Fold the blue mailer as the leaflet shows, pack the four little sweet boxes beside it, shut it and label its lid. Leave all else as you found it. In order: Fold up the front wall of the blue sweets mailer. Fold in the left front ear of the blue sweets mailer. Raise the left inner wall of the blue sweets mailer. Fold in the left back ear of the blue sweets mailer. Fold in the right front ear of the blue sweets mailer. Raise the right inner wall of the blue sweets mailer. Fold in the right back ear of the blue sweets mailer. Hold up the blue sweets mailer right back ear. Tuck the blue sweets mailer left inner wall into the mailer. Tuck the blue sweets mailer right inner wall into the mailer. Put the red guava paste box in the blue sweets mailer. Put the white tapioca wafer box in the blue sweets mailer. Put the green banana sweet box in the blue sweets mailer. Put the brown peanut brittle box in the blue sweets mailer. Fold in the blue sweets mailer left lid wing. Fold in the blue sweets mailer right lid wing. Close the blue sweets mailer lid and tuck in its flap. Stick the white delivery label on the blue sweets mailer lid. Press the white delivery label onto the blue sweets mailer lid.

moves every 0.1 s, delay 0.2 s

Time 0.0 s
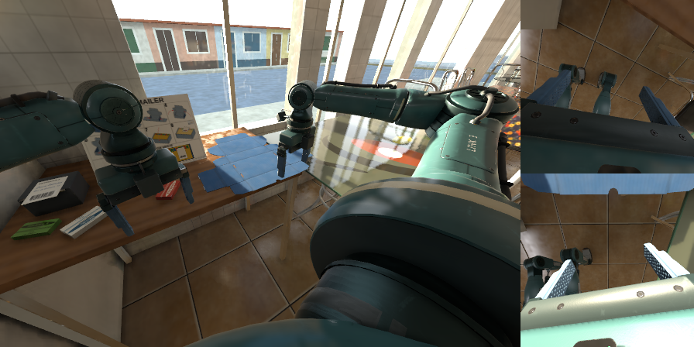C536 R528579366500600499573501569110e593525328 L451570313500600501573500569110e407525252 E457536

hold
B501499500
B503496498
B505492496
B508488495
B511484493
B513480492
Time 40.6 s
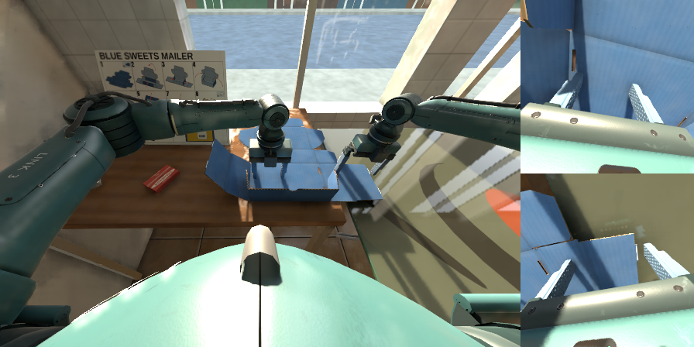C548 R578605346490600500600510499110e622534284 L509603342500600501600500499074e439542315 E500549

hold
hold
R500502500
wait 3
R494501502
R489501502
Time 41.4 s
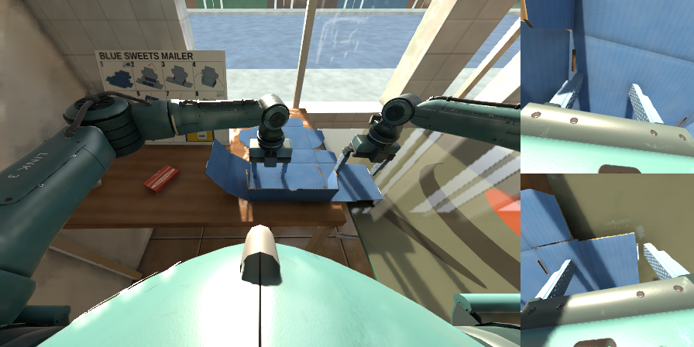C548 R578605345491600500600509499110e622534284 L509603342500600501600500499074e439542315 E500549

R488501502
R492500502
R492495501500499500500
R491489501500499499500
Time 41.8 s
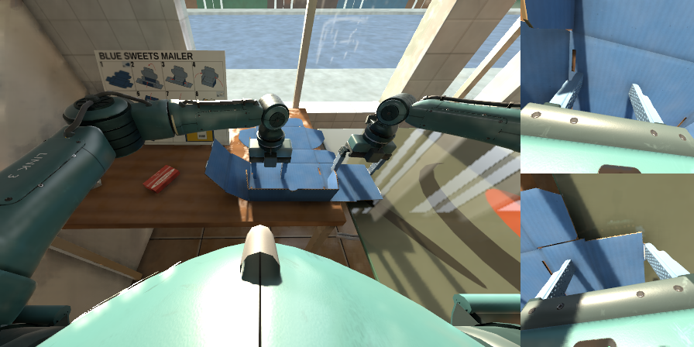C548 R575605346492600500600508499110e621534286 L509603342500600501600500499074e438542315 E500549

R490485501500499499500
R488483501e496491504
R486484501e497490502
R485485501
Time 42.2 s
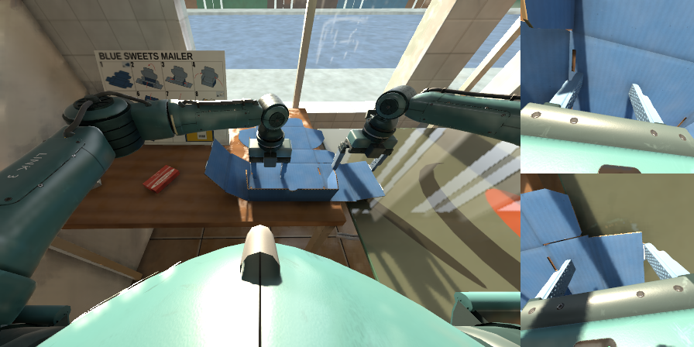C548 R574599346496600500600504499110e620531287 L509603342500600501600500499074e438542315 E500549

R484486501
R484488501
R488495501
hold
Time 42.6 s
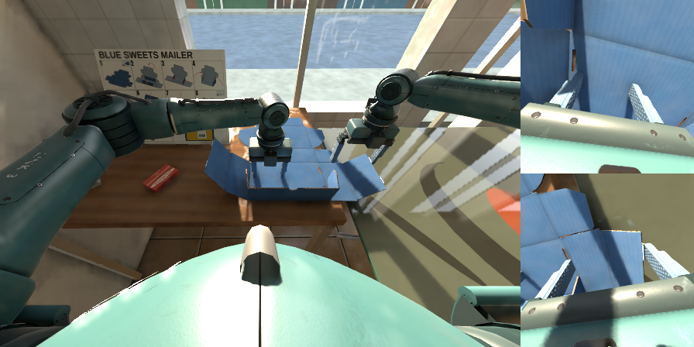C548 R570592346496600500600504500110e618527288 L509603342500600501600500499074e438542315 E500549

hold
hold
hold
R516509501
R530518501
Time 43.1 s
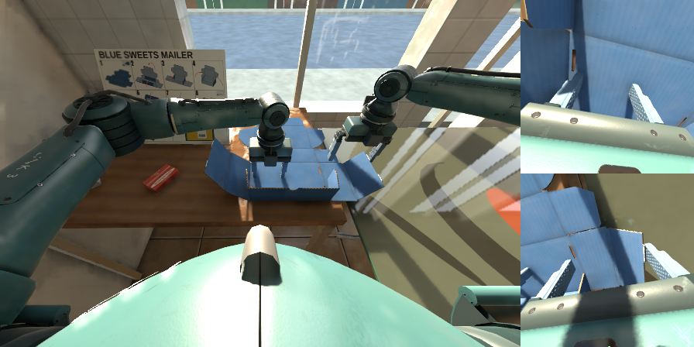C548 R569591346495600500600505500110e618527288 L509603342500600501600500499074e439542315 E500549

R525528501
R508531501
R495523501
R489509501
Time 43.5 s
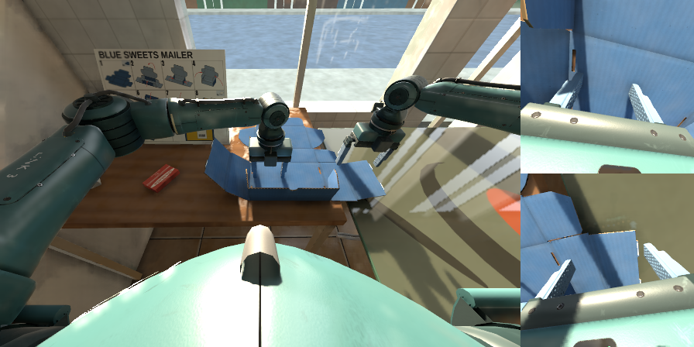C548 R577600346494600500600506500110e621532285 L509603342500600501600500499074e438542315 E500549

R489495501
R491486501e497492503
R488480500e498489501
R486476500e497489502
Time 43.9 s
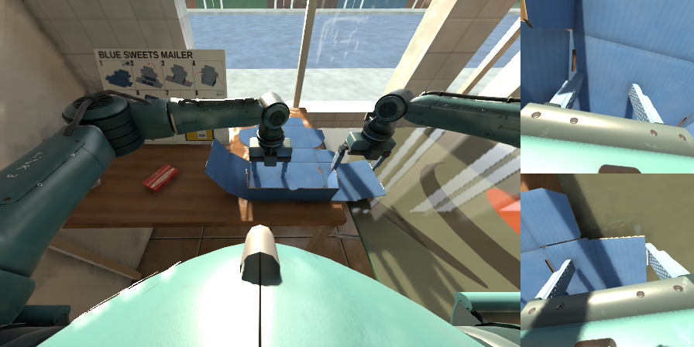C548 R574602346494600500600506500110e620531287 L509603342500600501600500499074e438542315 E500549

R485474501e496489503
R483472501500500502485
R480468501500500506500
R476465501499500511471
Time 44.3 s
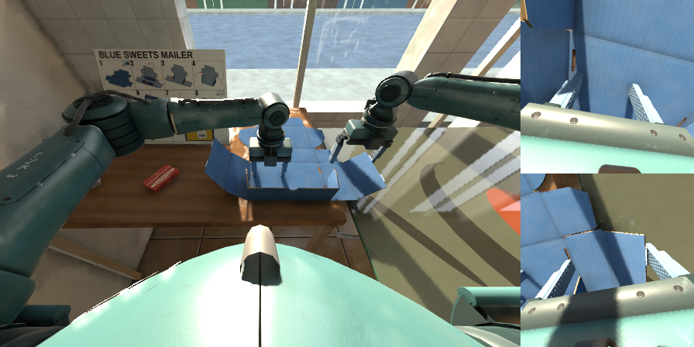C548 R569591346494600500600506500110e618527288 L509603342500600501600500499074e439542315 E500549

R474467502500500514500
R474473502500500514475
R473480501500500514500
R472486501500500514483e499500501
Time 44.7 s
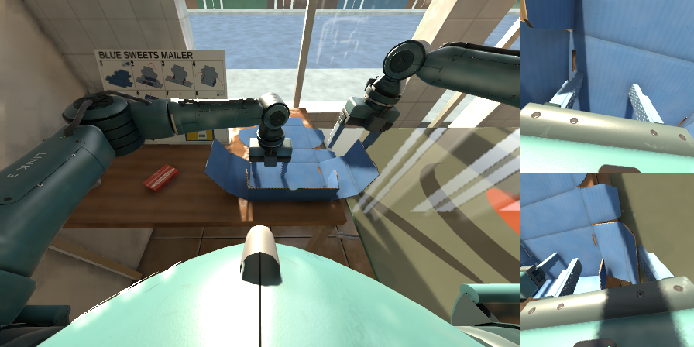C548 R559577346479598500598521500077e618525288 L509603342500600501600500499074e439542315 E500549

R470492501500500514500e498502503
R470496502500500513488e497503504
R471502502500500512500
R474506502500500512493
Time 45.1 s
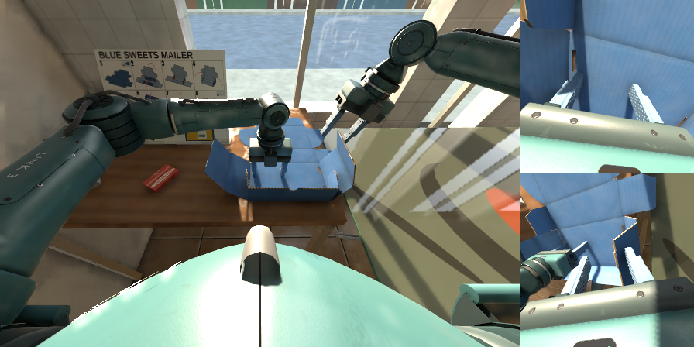C548 R547571346460592500592540499051e617526289 L509603342500600501600500499074e439542315 E500549

R477509501500500512500
R483508501500500509505
R505500501500500500500
R529492501500500491510
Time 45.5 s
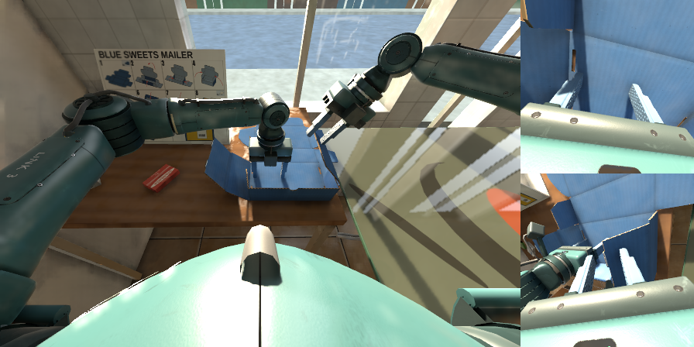C548 R536573346445584500584555499040e616529290 L509602342500600501600500499074e438542315 E500549

R544495501499500486500
R547502501499500484510e506491491
R545511501499500483500e505492492
R540517505500500483511e501493497
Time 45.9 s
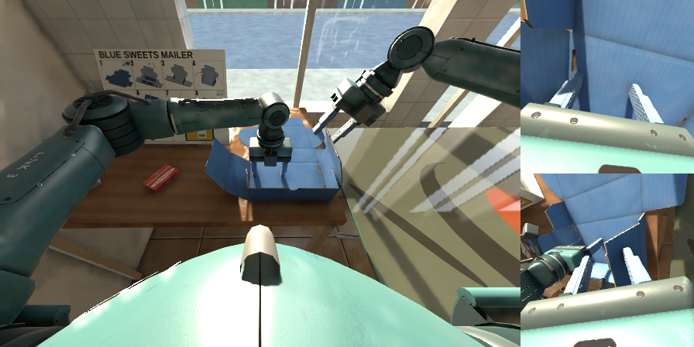C548 R548571346457590500590543500055e619526287 L509602342500600501600500499074e439542315 E500549

R526517523500500485500
R511514540499500487540
R494519539499500488500
R483527527500500490500
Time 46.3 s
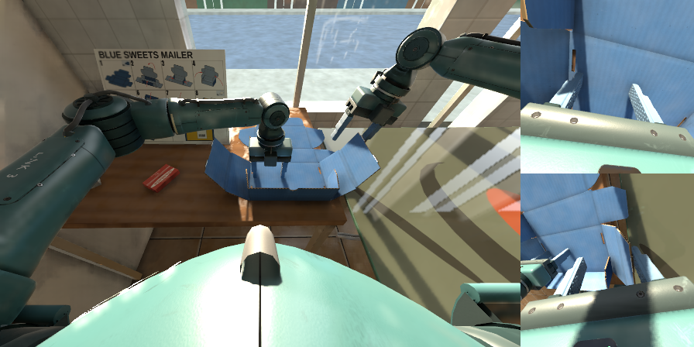C548 R562576352478597500597522500075e614524292 L509603342500600501600500499074e438542315 E500549

R484534514501500492500
R491539506501500495500
R496542501500500497500e494512506
R498541499
